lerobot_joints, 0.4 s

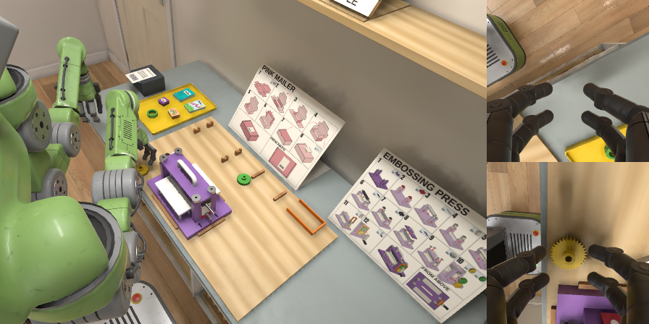R joints -63 34 43 21 43 -128 102, 344 298 55, 1 -7 -100, 99 11 0, 46, tips 18 -31 146, 18 31 146, -18 31 146, -18 -31 147. L joints 58 -16 92 39 66 -155 -112, 301 554 114, 0 -1 -100, 50 87 -1, 34, tips 19 25 147, 18 -25 147, -18 -25 147, -18 25 146. Torso joints 650. Base. Camera 120 -441 895, 47 48 -74, 78 -62 9
{"right_j1.pos": -62.9, "right_j2.pos": 34.1, "right_j3.pos": 43.5, "right_j4.pos": 21.3, "right_j5.pos": 43.3, "right_j6.pos": -127.6, "right_j7.pos": 101.9, "right_grip.pos": 36, "right_thumb_x.pos": 18.0, "right_thumb_y.pos": -30.9, "right_thumb_z.pos": 146.3, "right_index_x.pos": 18.4, "right_index_y.pos": 31.0, "right_index_z.pos": 146.4, "right_middle_x.pos": -18.4, "right_middle_y.pos": 31.2, "right_middle_z.pos": 146.4, "right_ring_x.pos": -18.4, "right_ring_y.pos": -30.8, "right_ring_z.pos": 146.8, "left_j1.pos": 58.3, "left_j2.pos": -15.6, "left_j3.pos": 92.1, "left_j4.pos": 38.7, "left_j5.pos": 66.2, "left_j6.pos": -155.0, "left_j7.pos": -112.2, "left_grip.pos": 27, "left_thumb_x.pos": 18.8, "left_thumb_y.pos": 24.6, "left_thumb_z.pos": 146.7, "left_index_x.pos": 18.4, "left_index_y.pos": -25.3, "left_index_z.pos": 146.6, "left_middle_x.pos": -18.4, "left_middle_y.pos": -24.9, "left_middle_z.pos": 146.6, "left_ring_x.pos": -18.4, "left_ring_y.pos": 24.7, "left_ring_z.pos": 146.4, "t1.pos": 649.9, "forward.pos": 0.0, "left.pos": 0.0, "turn_left.pos": 0.0}

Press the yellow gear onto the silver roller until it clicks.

{"right_j1.pos": -62.9, "right_j2.pos": 34.2, "right_j3.pos": 40.7, "right_j4.pos": 22.1, "right_j5.pos": 41.3, "right_j6.pos": -124.4, "right_j7.pos": 99.9, "right_grip.pos": 36, "right_thumb_x.pos": 18.0, "right_thumb_y.pos": -31.0, "right_thumb_z.pos": 146.3, "right_index_x.pos": 18.4, "right_index_y.pos": 31.1, "right_index_z.pos": 146.4, "right_middle_x.pos": -18.4, "right_middle_y.pos": 31.3, "right_middle_z.pos": 146.4, "right_ring_x.pos": -18.4, "right_ring_y.pos": -30.9, "right_ring_z.pos": 146.7, "left_j1.pos": 58.3, "left_j2.pos": -15.5, "left_j3.pos": 92.1, "left_j4.pos": 38.7, "left_j5.pos": 66.2, "left_j6.pos": -155.0, "left_j7.pos": -112.2, "left_grip.pos": 27, "left_thumb_x.pos": 18.8, "left_thumb_y.pos": 24.6, "left_thumb_z.pos": 146.7, "left_index_x.pos": 18.4, "left_index_y.pos": -25.2, "left_index_z.pos": 146.7, "left_middle_x.pos": -18.4, "left_middle_y.pos": -25.0, "left_middle_z.pos": 146.6, "left_ring_x.pos": -18.4, "left_ring_y.pos": 24.8, "left_ring_z.pos": 146.4, "t1.pos": 649.9, "forward.pos": 0.0, "left.pos": -0.1, "turn_left.pos": 0.0}
